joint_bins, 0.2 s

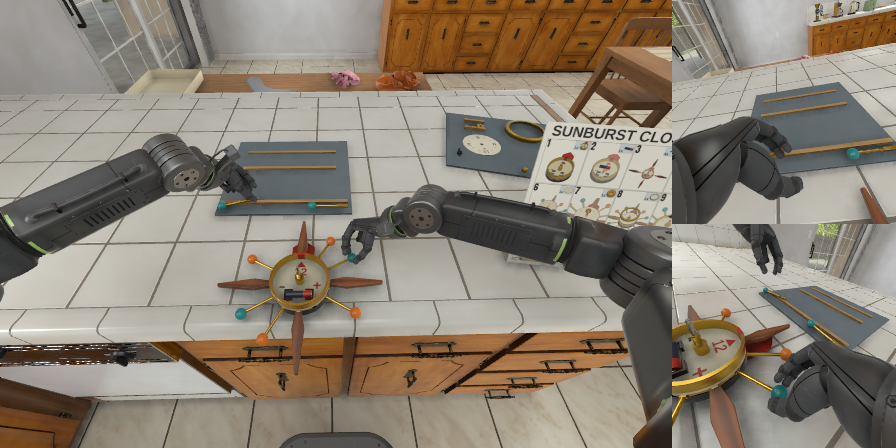R joints 69 43 -89 101 83 -40 32, 484 -39 34, -35 36 -87, 83 54 -11, 19, tips 12 22 104, 19 51 105, 5 55 105, -8 35 49, -17 32 46. L joints 70 53 -75 100 57 -56 80, 601 183 115, 6 -48 -87, -95 -30 10, 32, tips 13 -17 105, 20 -61 105, 5 -62 105, -8 -34 55, -18 -33 50. Torso joints 797. Base. Head -1 49. Camera 132 -1 544, 65 -1 -76, -1 -100 0

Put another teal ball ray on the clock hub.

128 128 128 128 128 128 128 93 128 125 128 128 134 128 128 132 128 128 128 130 128 128 128 128 128 128 128 128 128 128 101 128 128 128 128 128 128 128 128 128 128 128 128 128 128 128 128 128 128 128 128 128
